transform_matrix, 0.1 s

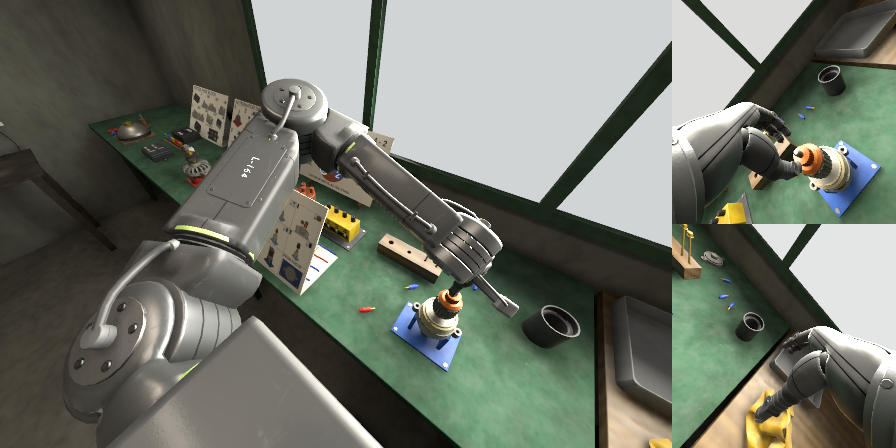R 453 -361 272, 0 0 -100, 99 17 0, 81, tips 13 -9 104, 20 88 104, 6 89 106, -8 34 55, -18 33 50. L 450 6 262, 1 -2 -100, -97 25 -1, 36, tips 12 -15 104, 20 -64 105, 5 -64 105, -9 -34 54, -18 -32 49. Base. Camera 116 50 661, 55 45 -70, 64 -77 0
right matrix: -0.167 0.986 0.002 0.453 0.986 0.167 0.001 -0.361 0.001 0.002 -1.000 0.272; gripper: 0.081; thumb: 0.013 -0.009 0.104; index: 0.020 0.088 0.104; middle: 0.006 0.089 0.106; ring: -0.008 0.034 0.055; little: -0.018 0.033 0.050
left matrix: -0.245 -0.969 0.005 0.450 -0.969 0.245 -0.021 0.006 0.019 -0.010 -1.000 0.262; gripper: 0.036; thumb: 0.012 -0.015 0.104; index: 0.020 -0.064 0.105; middle: 0.005 -0.064 0.105; ring: -0.009 -0.034 0.054; little: -0.018 -0.032 0.049
base: 0.000 0.000 0.000

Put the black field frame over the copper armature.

right matrix: -0.167 0.986 0.001 0.453 0.986 0.167 0.000 -0.360 0.000 0.001 -1.000 0.272
left matrix: -0.246 -0.969 0.003 0.449 -0.969 0.246 -0.020 0.006 0.019 -0.008 -1.000 0.273; thumb: 0.012 -0.014 0.104; middle: 0.005 -0.064 0.106; ring: -0.009 -0.034 0.056
